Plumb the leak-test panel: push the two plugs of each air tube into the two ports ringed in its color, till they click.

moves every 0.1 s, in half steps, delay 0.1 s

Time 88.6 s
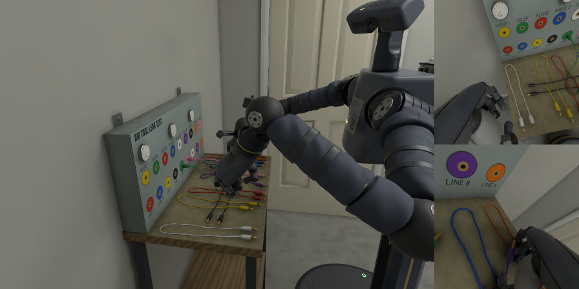C521 R512627536500600499470501595026t517517607i517572608m506543574r490540566l479539560e576575569 L510582395530589533595469497011t517472606i518435608m507457575r490460566l478461560e576571337

Rt500504500
Rt500504499i500499500
R501500501t500504499
R504492501t500504499
R509480503t500504499
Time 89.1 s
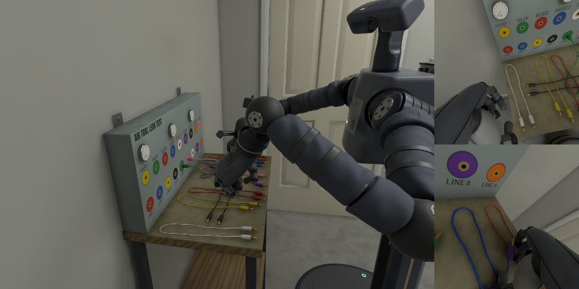C521 R512627535501600499470501595021t517521606i517571608m506543574r490540566l479539560e576575569 L510582395530589533595469497011t517472606i518435608m507457575r490460566l478461560e576571337

R513466504t500502500
R517458505t500500501i500501500e502466518
R516460504e497456517
R511468503e499460516
R506484503501500499500
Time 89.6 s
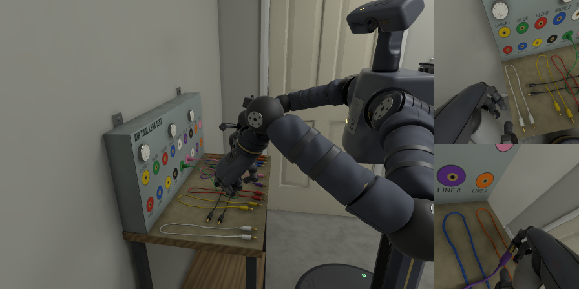C521 R516618536500600499470501595019t517523606i517571608m506543574r490540566l479539560e577567573 L510582395530589533595469497011t517472606i518435608m507457575r490460566l478461560e576571337

hold
hold
R503494489500488503500t500504500i500496500e502484507
R505488474497474506500t501505500i501495500e504472513
R508482460494456509500i501495500e513472521
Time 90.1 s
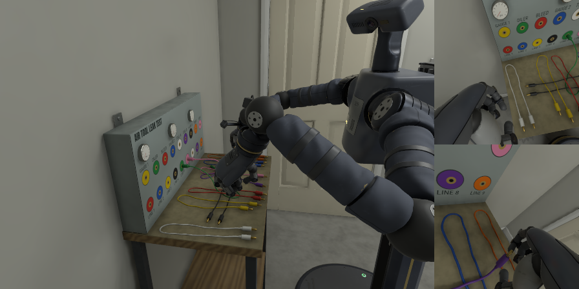C521 R517616535499600500464500593017t517525607i517570608m506543574r490540566l479539560e577563575 L510582395530589533595469497011t517472606i518435608m507457575r490460566l478461560e576571337

R512476448493442510500t500502499i500497499r500500499e520478525
R513474440492436511500t501510496i502490495m500500498r500500497l500500498
R512476439490434510500t499500499i500498499m499500500r500500499l500500499
R512476439487432510500t501507497i502491496m500500498r500500499l500500499
R512476436486432509500t500496502i499505503m500500501r500500502l500500501
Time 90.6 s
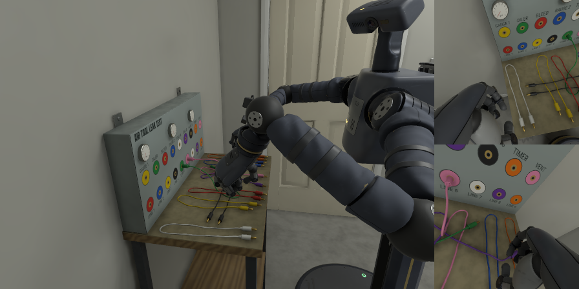C521 R519609520493599490420500559006t517532605i518562605m506543573r490540565l479539558e583559581 L510582395530589533595469497011t517472606i518435608m507457575r490460566l478461560e576571337

R512480436486432506500t500497502
R512482436484432504500r500500501
R510486435484432502500
R510488435484432502500
R510494432484432499500
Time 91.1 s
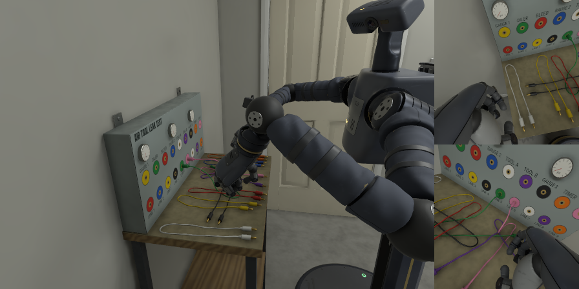C521 R523604501501597474400501499011t517529606i518566608m506543574r490540566l479539559e588559585 L510582395530589533595469497011t517472606i518435608m507457575r490460566l478461560e576571337

R510500432484432496500
R510506432484432493500
R509514433484434493500
R508530438486434492500
R506542445489436492500
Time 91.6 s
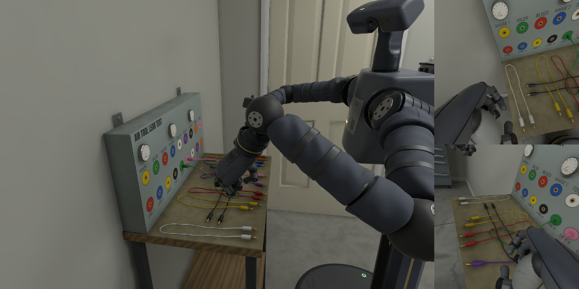C521 R527606483524592469421501439011t518529606i518566608m506543574r490540566l479539559e579563577 L510582395530589533595469497011t517472606i518435608m507457575r490460566l478461560e576571337

R505548463490448493500
R503546480494466494500
R501530493499482499500
R501510499500494500500
hold
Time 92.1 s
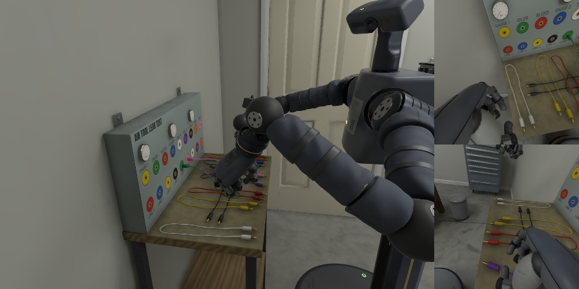C521 R529616475539589475447500416011t518529606i518566608m506543574r490540566l479539559e574571568 L510582395530589533595469497011t517472606i518435608m507457575r490460566l478461560e576571337

R501500501
R503502500
R506510497e500494503
R511520494501500501500e503500503
R515530493
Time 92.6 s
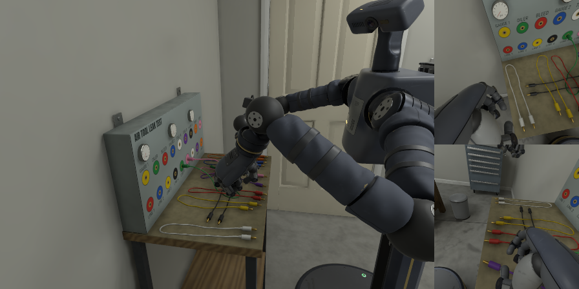C521 R529618475539589475446500416011t518529606i518566608m506543574r490540566l479539559e574571568 L510582395530589533595469497011t517472606i518435608m507457575r490460566l478461560e576571337

R517538491500500503500
R511536494500500503500
R508530497
R504522499
R501516499
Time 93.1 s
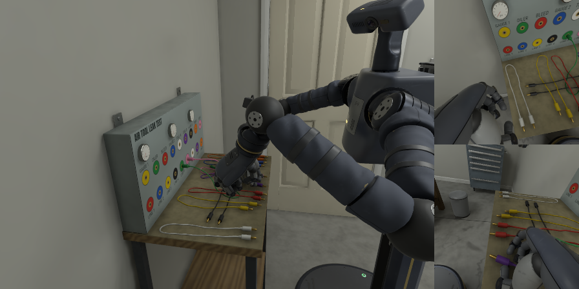C521 R533626474538589476446500416011t518529606i518566608m506543574r490540566l479539559e576575568 L510582395530589533595469497011t517472606i518435608m507457575r490460566l478461560e576571337

R500510500
hold
hold
hold
Rt499505500i500495500
hold
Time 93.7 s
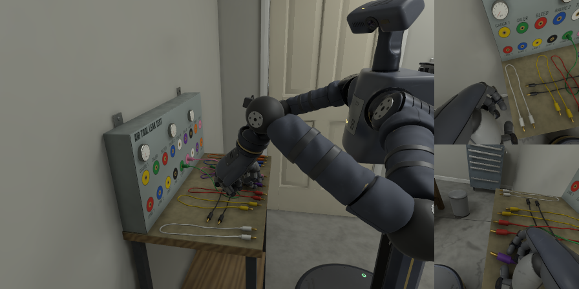C521 R533628474537590476446500416010t518529606i518565608m506543574r490540566l479539559e576576568 L510582395530589533595469497011t517472606i518435608m507457575r490460566l478461560e576571337

Ri500495500
Ri501495500
Ri501495500
Rt500501500i500498500
Rt501507496i502491495m500500499r500500499l500500499
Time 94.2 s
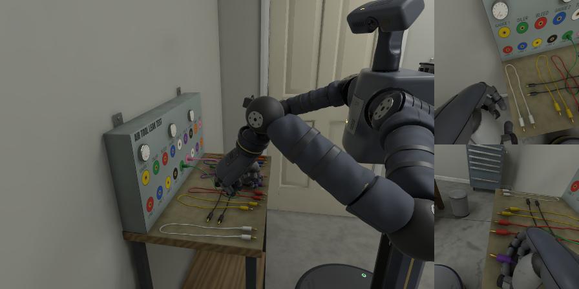C521 R533628473537590476446499416003t518533606i519559608m506543574r490540566l479539559e576576568 L510582395530589533595469497011t517472606i518435608m507457575r490460566l478461560e576571337

Rt502518490i504483489m500500497r500500497l501500497
Rt503525484i505477483
Rt503524485m500500497r500500497
R500490503501506499500i505478485m500500497r500500497l501501498
R499470504501516499500m500500497l501500498
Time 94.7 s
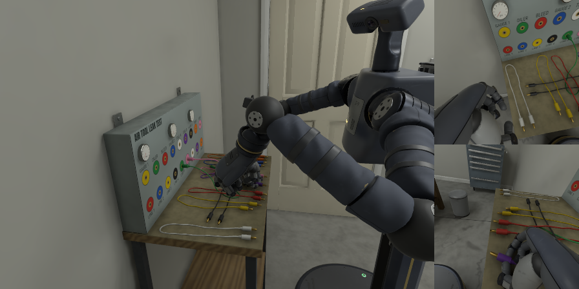C521 R533627474538589476445500417000t518536605i519557607m506543570r490540562l479539556e576575568 L510582395530589533595469497011t517472606i518435608m507457575r490460566l478461560e576571337

R493448513503532497500t502520488i504481488m500500497r500500497l500500498
R485436527507550493500t501516491i503484490m500500497r500500497l500500498e512440539
R478436540507564490500t501511494i502488493m500500497l500500498
R472446546506568489500t502514492i503485491m500500497r500501497l500501498
R468458550504570487500t503517490i501483489m500500497l500501498
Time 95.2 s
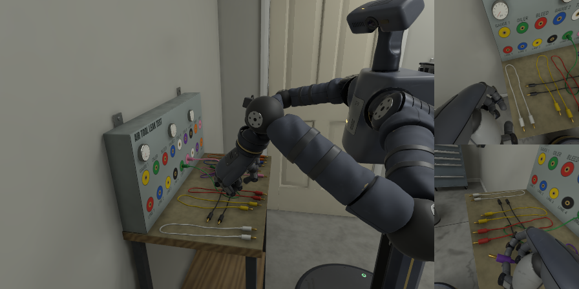C521 R528612481529589464413508451000t517535606i524557607m506543565r490540558l479540553e580562578 L510582395530589533595469497011t517472606i518435608m507457575r490460566l478461560e576571337

R465466553503570486500t504519488i499482488m500501498
R465472556503570486500t505522486i503480486r499501499l500501499
R467478554500570486500t505524484i505478484m500501499
R467482554498570487500i505478484r500502499l500501499e507482510
R467488554497570486500
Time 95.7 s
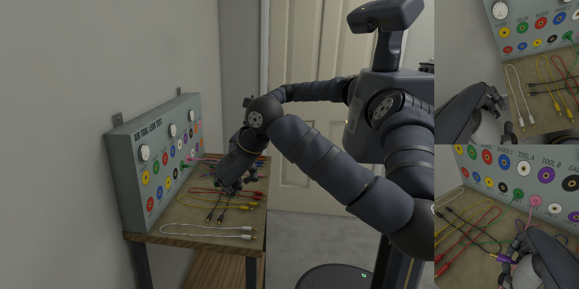C521 R518605496511587451403521515000t518535605i519557607m506545563r490541556l478541551e584557582 L510582395530589533595469497011t517472606i518435608m507457575r490460566l478461560e576571337

R464494554496570487500t504522486i505479486
R464498554493570487500t504522485i505479485
R467504554491570489500t504523484i505478484r499501500
R467508554491570492500t503520487i504481487m500501499r499501499
R465512553491570492500t502516491i503484491e487506487
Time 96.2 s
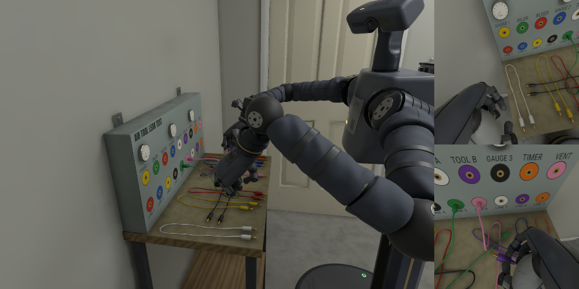C521 R507605511486583446435533569000t518535605i519557607m506545562r490543556l478542551e583558581 L510582395530589533595469497011t517472606i518435608m507457575r490460566l478461560e576571337

R464516551489570492500t501512494i502488494l500501499e484506485
R461518551487570496500t502512494e484510485
R457520553489570497500t502511494i501489493l501500500e480512480
R450518552487570499500m500500501l500499501
R440514547487568499500t503512493i500488492
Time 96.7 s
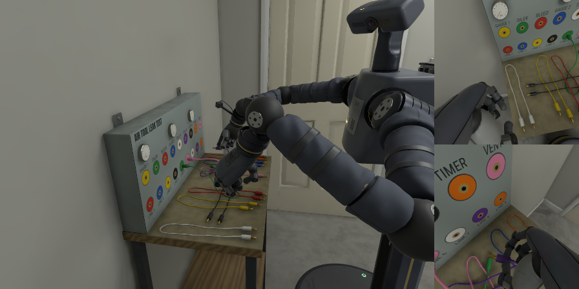C521 R494609525456578456492545589002t518535606i520557608m506546562r490543555l478542550e578561576 L510582395530589533595469497011t517472606i518435608m507457575r490460566l478461560e576571337

R441512538490556502500t503515492i502485491
R451506525493540502500t503517490i504484490
R468502513496522501500t502520488i504482488l501500500
R486498506499508501500t501516491i503485490m500500499
Rt501511495i502489494
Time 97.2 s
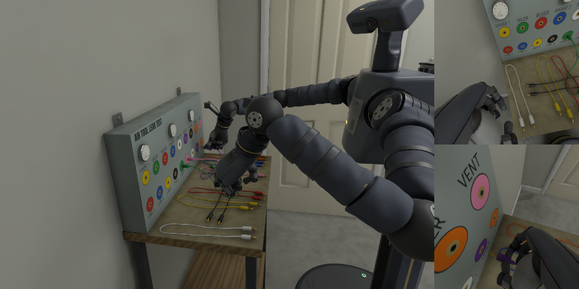C521 R482611532443576468520550584001t519535605i519557607m506546562r490543555l478542550e572563569 L510582395530589533595469497011t517472606i518435608m507457575r490460566l478461560e576571337

hold
hold
Rm500500501
R497500500
R492502500501496499500t501512494i502488493
R489502500500496497500
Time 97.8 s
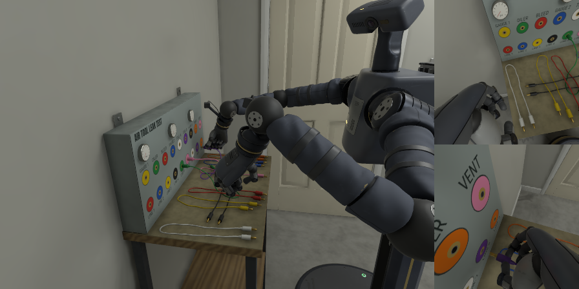C521 R482611532443576468519550584002t519535606i519557608m506546562r490543555l478542550e571563568 L510582395530589533595469497011t517472606i518435608m507457575r490460566l478461560e576571337

R492502500
R493500502t502513493i496488492
R492500503
R492498503
R492498503t505513493
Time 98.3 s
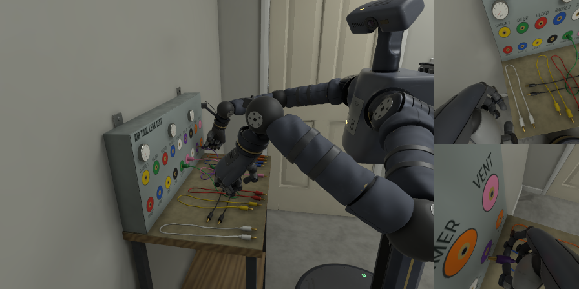C521 R479611532445577467519550585001t517535606i521557607m506546563r490543555l478542550e570563566 L510582395530589533595469497011t517472606i518435608m507457575r490460566l478461560e576571337

R492500503
R492500503e496494496
R490500502t503514492e496492496
R490498502t503517490i502485490r500500501
R489498503500500503500t504520488i503482488
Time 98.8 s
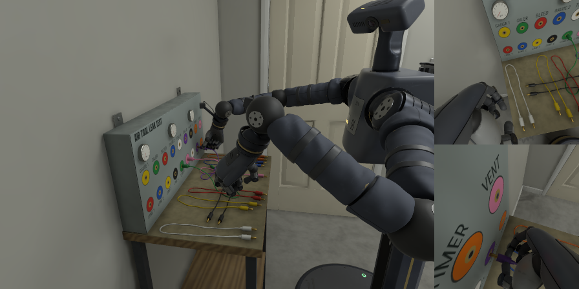C521 R478611533445577467519550585001t518535605i520557607m506546563r490543555l478542550e569562565 L510582395530589533595469497011t517472606i518435608m507457575r490460566l478461560e576571337

R489496506501502504500t505522486i504480486
R487494507502510507500t506524484i505478484
R484494504503520511500t507526482i506477482
R482494502506526514500t507526482
R475494503506526514500t506525482i506476481
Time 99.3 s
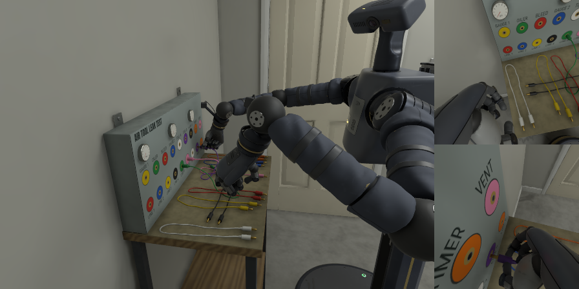C521 R477611533437574474524550583001t516536605i519557607m506546563r490543556l478542551e568563564 L511582395530589533595469497011t517472606i518435608m507457575r490460566l478461560e576571337

R470492505503520511500t506526482i506475481
R473496505500508503500
R482498502500500497500
R490498499499498496500t503520488i504482487m500499500r500500499
R493496502499498496500t503517491i504484490
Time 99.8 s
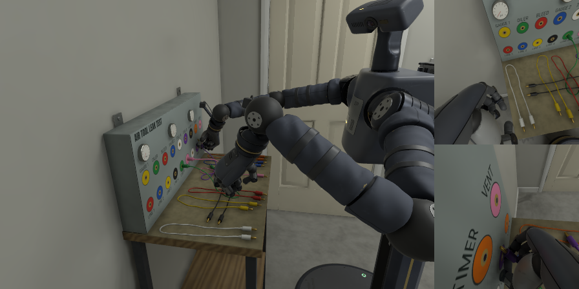C521 R471610533432571483530549582000t518541603i520551606m506546562r490543556l478542551e565563560 L510582395530589533595469497011t517472606i518435608m507457575r490460566l478461560e576571337

R494500503m500499500
R494502503t503519487i504482486
R492502503t504521484i505480483m500500501
Rt505523482i506478481
R492500503t505524481i506477480
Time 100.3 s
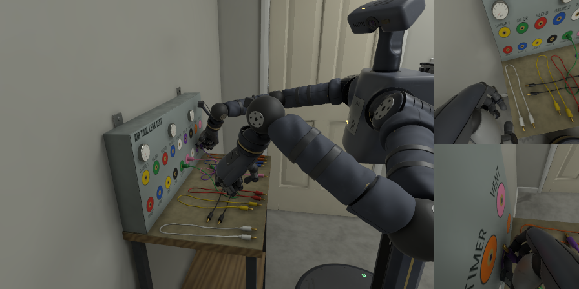C521 R471609534433572482531549582000t517541605i519551607m506545562r490543555l478542550e565562559 L510582395530589533595469497011t517472606i518435608m507457575r490460566l478461560e576571337

Rt505525480i506477479
hold
Ri506476479
R496502501500498500500
R504502501499496499500
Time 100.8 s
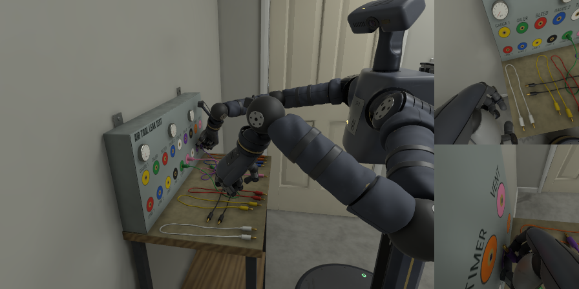C521 R471609534433572482531549582000t517542605i519551607m506546562r490543555l478542550e565562559 L510582395530589533595469497011t517472606i518435608m507457575r490460566l478461560e576571337

R520502500497492497500t505525480i506476478
R535504495497488494500t505524481i506477479e523498534
R545502494498484493500t504521485i505479483e524498535
R548500494498484493500t504519487i505481485e523496534
R542502494497486494500
